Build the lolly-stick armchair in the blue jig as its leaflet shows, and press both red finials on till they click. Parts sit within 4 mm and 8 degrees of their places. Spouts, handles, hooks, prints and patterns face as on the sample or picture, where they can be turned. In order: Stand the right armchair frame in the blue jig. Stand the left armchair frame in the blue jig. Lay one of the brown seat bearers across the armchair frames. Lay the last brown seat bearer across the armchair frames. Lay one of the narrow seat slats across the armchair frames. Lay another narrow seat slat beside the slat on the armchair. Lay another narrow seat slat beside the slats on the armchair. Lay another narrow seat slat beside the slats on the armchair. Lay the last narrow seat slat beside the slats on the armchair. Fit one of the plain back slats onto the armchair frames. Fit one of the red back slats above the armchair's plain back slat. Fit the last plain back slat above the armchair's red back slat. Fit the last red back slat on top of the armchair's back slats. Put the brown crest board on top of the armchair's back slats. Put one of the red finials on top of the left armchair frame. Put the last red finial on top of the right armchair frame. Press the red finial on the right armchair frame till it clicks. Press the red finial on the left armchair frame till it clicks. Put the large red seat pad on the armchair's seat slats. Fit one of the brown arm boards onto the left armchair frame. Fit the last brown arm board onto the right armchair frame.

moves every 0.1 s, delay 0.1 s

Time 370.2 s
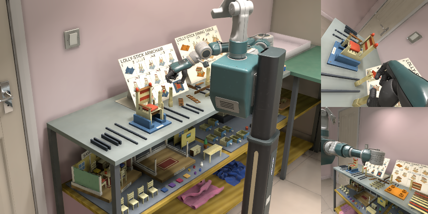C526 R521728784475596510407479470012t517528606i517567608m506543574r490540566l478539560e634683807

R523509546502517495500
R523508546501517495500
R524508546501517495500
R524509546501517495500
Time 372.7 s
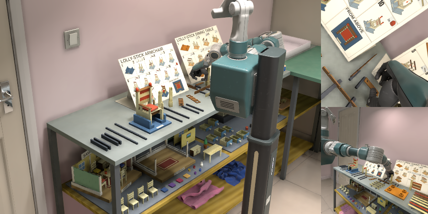C526 R560755860512598516413503549012t517528606i517567608m506543574r490540566l478539560e643679803

R499510501
R499507499
R500503499
hold
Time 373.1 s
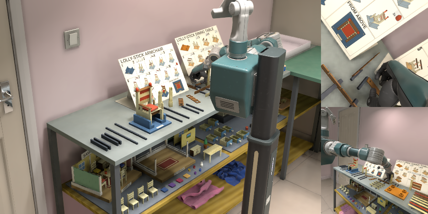C526 R559759861511598516412502548012t517528606i517567608m506543574r490540566l478539560e642680804

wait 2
R500500498
R500503499
R500504499
R500504499
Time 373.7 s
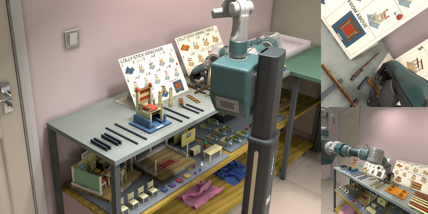C526 R559760861511598516412502548012t517528606i517567608m506543574r490540566l478539560e641681804

R500503498
R500502498
hold
hold
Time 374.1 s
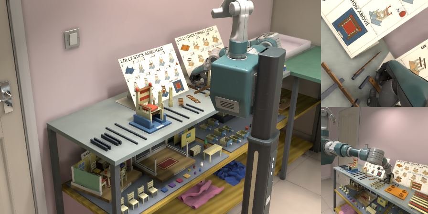C526 R559762861511598516412502548012t517528606i517567608m506543574r490540566l478539560e641681804

hold
hold
hold
R499499498
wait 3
Rt501505500i501495500
R500498498
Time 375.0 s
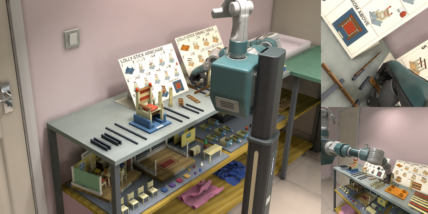C526 R559762861511598516412502548012t517528606i517567608m506543574r490540566l478539560e641681804

Rt500504500i500495500
Ri501495500
Ri501495500
Rt500501500i501495500
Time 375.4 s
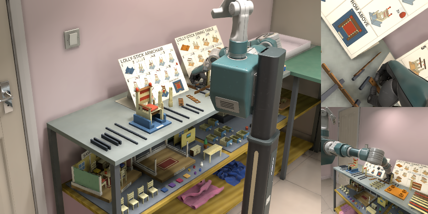C526 R559761861511598516412502548004t518533606i518561608m506543574r490540566l478539560e641681804

Rt500503500i500495500
Rt500499500i499499499
Rt500502499i500497498m500500499r500500499l501501499
Rt501503497i501496497m500500497r500500497l501501497
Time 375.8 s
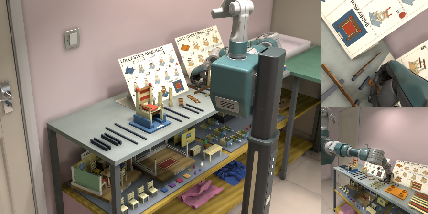C526 R559761861511598516412502548002t517533607i518557609m506543574r490540566l478539560e641681804

Ri501497498
Rt501504498i501496498m500500497r500500497l501500497
Rm500500497r500500497
Rt500502500i500498499m500500497l500500498
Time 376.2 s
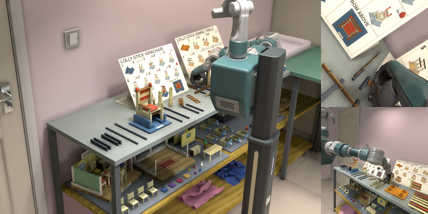C526 R559761861511598516412502548000t518536604i519555606m506543571r490540563l479540556e641681804

Ri500498500m500500497r500500497l500500498
Rm500500497r500501498l500501498
Ri500498500m500501498r500501498
Ri500501500r500501500
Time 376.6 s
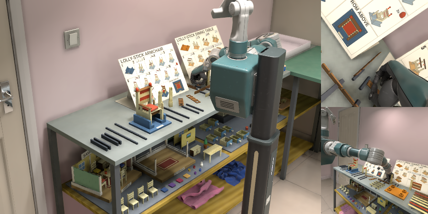C526 R559761861511598516412502548000t518538604i519552606m506543567r490541559l479540554e641681804

Rt500495503i499506501m500500502r500500502l500500502
Rt499491502i498512501m500498505l500499503
R501498498t499491502i498513501m500498505r500499506
Rt500491503m500499504
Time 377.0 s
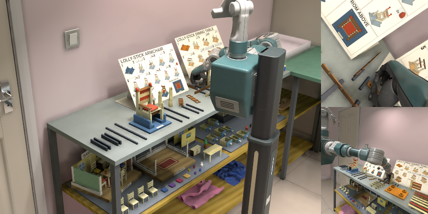C526 R559761861511598516412502548001t518534605i518558607m506543568r490541561l478540555e641681804

R500498499t500496500m500501504l500500502
hold
Rt500500499r500500501l500500502
hold
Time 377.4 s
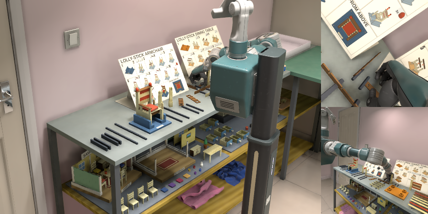C526 R559761861511598516412502548013t517527607i517567608m506543574r490540565l478540557e641681804

Rl501500501
Rl501500501
R501499498501501499500
R503500497502503498500
R505500496502504497500
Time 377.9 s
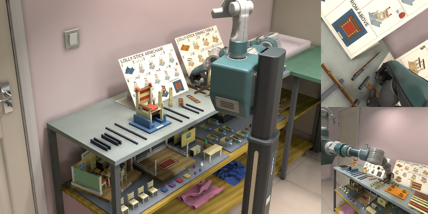C526 R559761861512598517413502549013t517527606i517567608m506543574r490540566l479540559e641681804

R505501496502503497500
R503502497
R501504499
R500503499
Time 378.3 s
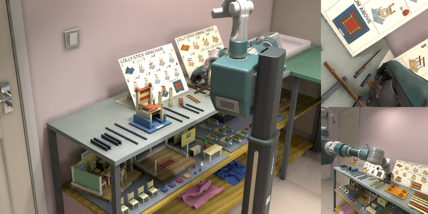C526 R561762860516597518415504552013t517527606i517567608m506543574r490540566l479540559e641681804

R500503499
hold
R500502498
R500502498
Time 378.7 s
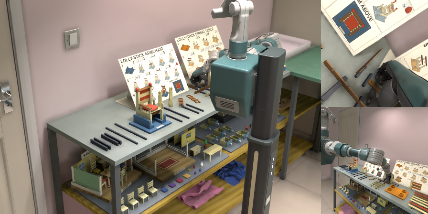C526 R561763860516597518415504552013t517527606i517567608m506543574r490540566l479540559e641681804

hold
R500499498
Ri500500501
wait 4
R501500499t500505500i500495500
hold
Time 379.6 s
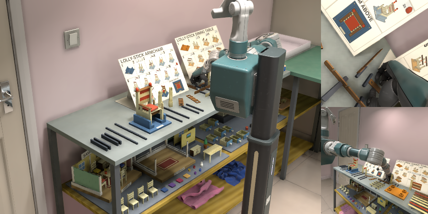C526 R561763860516597518415504552013t517527606i517567608m506543574r490540566l479540559e641681804

R501501499i501495500
Rt500502500i501495500
Ri501495500
Rt500502500i500496501
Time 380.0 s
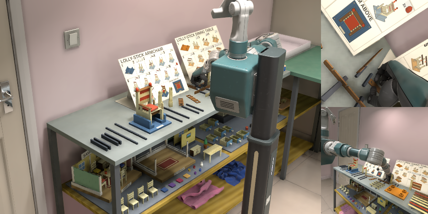C526 R561763860516597519415504552004t517532607i518560607m506543574r490540566l479540559e641681804

Rt500503500i500496501
Rt500500499i499500500
Rt500502498i500498498m500500499r500500499
Rt501503498i501497498m500500497r500500497l500500497
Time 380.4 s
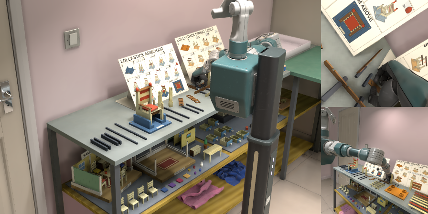C526 R561763860516597518415504552003t517532607i518558608m506543574r490540566l479540559e641681804

hold
R500500498t501503498m500500497r500500497
Rm500500497r500500497l500500498
Rm500500497r500500497l500501498
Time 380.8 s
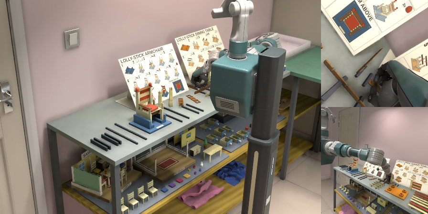C526 R561763860516597518415504552002t518533606i519558607m507543571r490540563l479540556e641681804

hold
R500500498m500500497r500501497l500501498
R500495498
R500488498
R499477498m500501498r499501499l500500499
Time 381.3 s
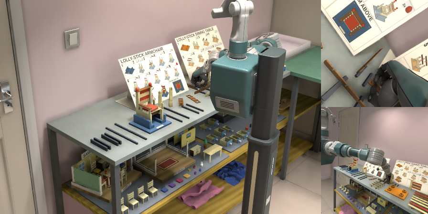C526 R561763860516597518415504552002t518533606i519558608m507543566r490541559l478541553e641681804

R496469495t499501500i500497499m500501500r499501500
R489465487500499500500r500501501l500500501
R482466477500497500500m500500502
R479473465500492501500t500501499r500500501l501499502
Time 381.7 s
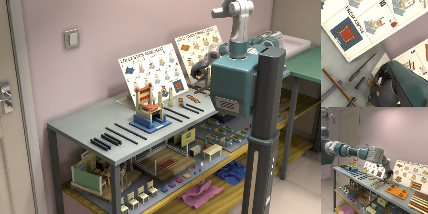C526 R559752858516597519415504552003t518533607i518558608m507544566r490542559l478541553e643679803

R478482456500487501500
R478487451500483501500
R478489449500482501500
R478491448499482501500i501497498m500500501
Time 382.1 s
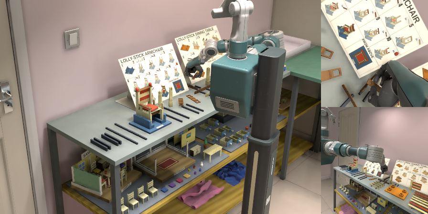C526 R549743841511597521407503536003t518533607i518558608m507544567r490542560l479540555e644677802

R478491448499482501500t500502499
R478490448499481501500t500503498i501496498
R478490449499481501500t500502499
R478490449499482501500r500500501
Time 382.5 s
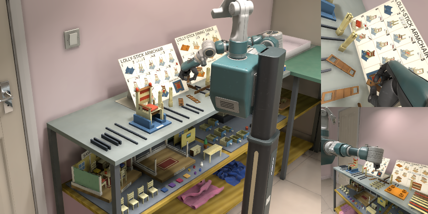C526 R539739820504597522401502510003t518533607i519558608m507544568r490542560l479540555e642679804

R478490449499482501500
R478491448499482501500i500497499
R478491449499481501500e476511510
R478492449499481500500e469513510
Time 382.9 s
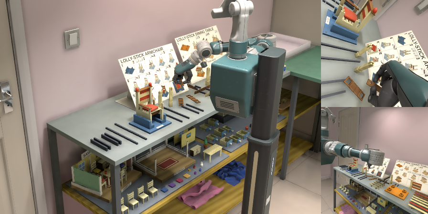C526 R529735798497598521401500483003t518533607i519557608m507544568r490541561l479540555e635684807

R478492449499482500500e466515510
R478493448499482500500
R478492449499481501500
R478493449499481501500
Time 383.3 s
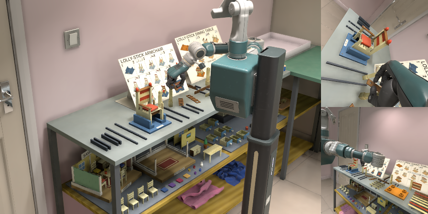C526 R519732777491598518410500457003t518533607i519557608m507544568r490541561l479540555e619690811

R478493450499482500500
R480494453499484500500
R481495459499486500500
R484498468499489500500
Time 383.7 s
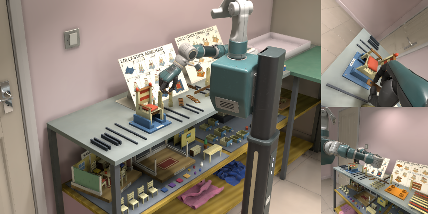C526 R509729756486598514424498435003t518533607i519557608m507544568r490541561l479540555e598697812

R486501476499492500500e474503496
R489504485
R492505492
R496503496
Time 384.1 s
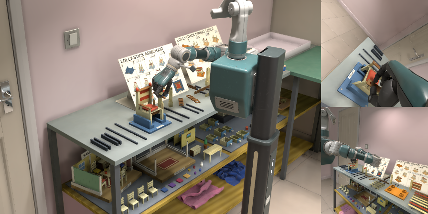C526 R503729746485598511432498426003t518533607i519557608m507544568r490541561l479540555e586699811

R499501498
hold
R500500499
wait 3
R500500499
hold
hold
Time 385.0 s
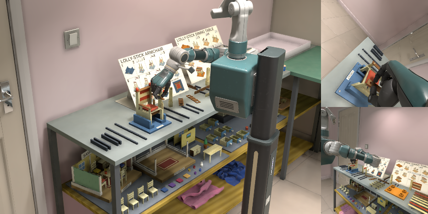C526 R502730745485598511432498427003t518533607i519557608m507544568r490541561l479540555e585700810

R501500499
hold
R500501498500500498500
R500503498500500494500
R499505498500500492500
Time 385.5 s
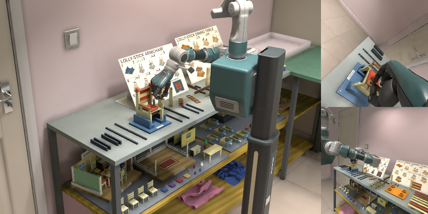C526 R502731745487599511432499427003t518533607i519557608m507544568r490541561l479540555e584700810

R499505498499500492500
R500504499498501494500
R500504499
R500504498499500499500
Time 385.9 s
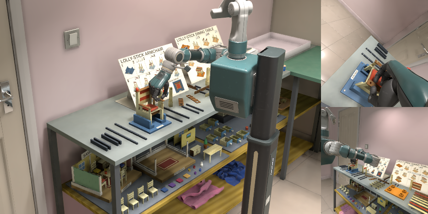C526 R502733745497600509432504427003t518533607i519557608m507544568r490541561l479540555e581700809

R500503498
R501502499
hold
R501501499501500501500
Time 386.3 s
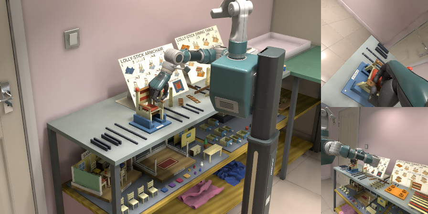C526 R502734745498600508432504427003t518533607i519557608m507544568r490541561l479540555e581700809

R501502498502500502500
R501504498503500503500
R500504498503500503500
hold
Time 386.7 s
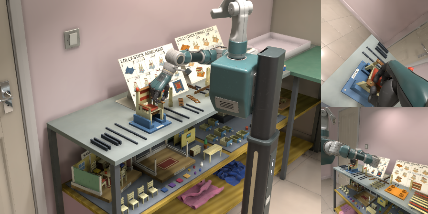C526 R502736745495599511432504427003t518533607i519557608m507544568r490541561l479540555e581701809

hold
hold
hold
hold
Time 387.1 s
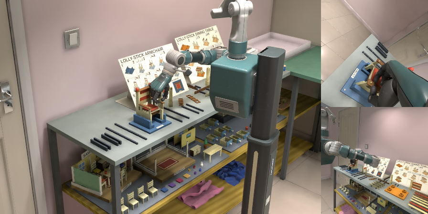C526 R502736745494599512432504427003t518533607i519557608m507544568r490541561l479540555e581701809

Rt500501499i500498499
Rt500500499i500499500
Rt500499500i500501500
Rt500498500i500502500
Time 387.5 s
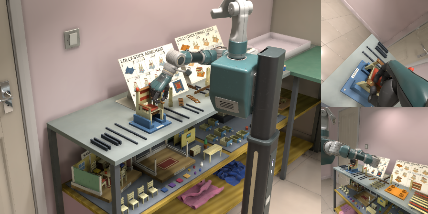C526 R502736745494599512432504427003t518533607i518557608m507544568r490541561l479540555e581701809

Rt500497501i500503500
Rt500494500i499508500m500500502r500500502l500500502
Rt500496500m500499504r500499503l500499502
Rt500498499m500500505r500498503l500499503
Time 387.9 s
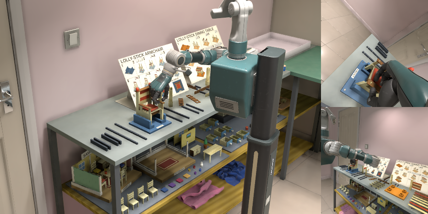C526 R502736745494599512432504427011t518528607i518563608m507544569r490541562l479540556e581701809

Rr500499503
Rm500500502l500500502
Rr500500502
Rr500500501
R501497499
R501494499m500500501
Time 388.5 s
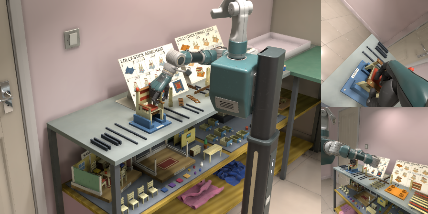C526 R502736745494599512432504427013t518527606i517566608m507543574r490540566l478539559e582701809

R502488497
R503482495
R505476494
R507472492
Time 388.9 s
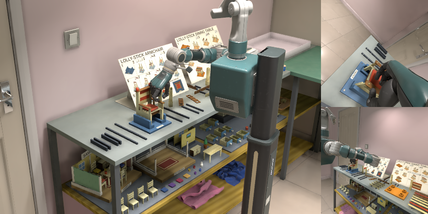C526 R503731744494599512432504427013t518527606i517566608m507543575r490540566l478539559e581699809

R508472491
R508476492
R506482494
R504488496
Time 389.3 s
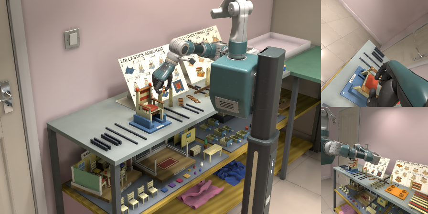C526 R506720742493599512432504427013t518527606i517566608m507543575r490540566l478539559e578694810

R502493497
hold
R500499498
hold
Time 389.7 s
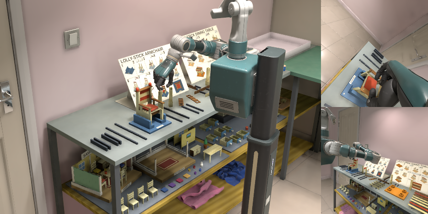C526 R507717741494599511432504427013t518527606i517566608m507543575r490540566l478539559e578692810

hold
R501498499t499495500i499506499
R502495498t498490502i499511500
R502491498t497487506i498515506
R503488497t497485512i498516515
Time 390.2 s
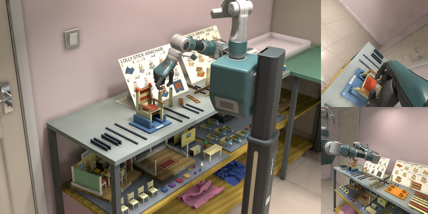C526 R507716741494599511432504427021t517522607i517572608m507543575r490540566l478539559e577692810

R503484497t499485515i499517516
R504481497t501487511
R504481497t503493505
R504483497t501498501
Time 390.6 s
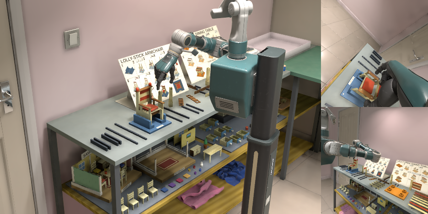C526 R508709740494599511432504427051t515503623i515594625m507543575r490540566l478539559e576689810

R503485497t501499500
R503488498t499499500
R502492498
R501495498t499499500
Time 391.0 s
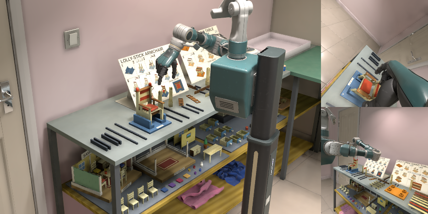C526 R509703740494599511432504427054t516500624i515594626m507543575r490540566l478539559e575685810

R501497498
hold
hold
hold
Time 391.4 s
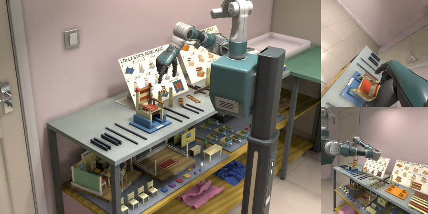C526 R510701740494599511432504427054t515499624i515594626m507543575r490540566l478539559e575684810

hold
hold
hold
hold
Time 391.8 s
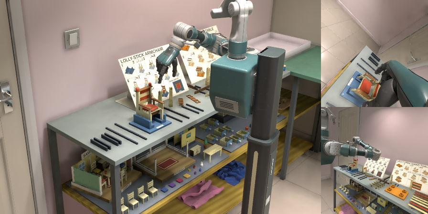C526 R510702740494599511432504427054t515499624i515594626m507543575r490540566l478539559e575684810

hold
hold
hold
hold
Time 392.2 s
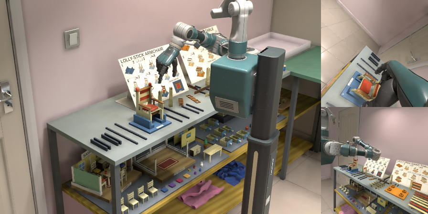C526 R510702740494599511432504427054t515499624i515594626m507543575r490540566l478539559e575684810

done
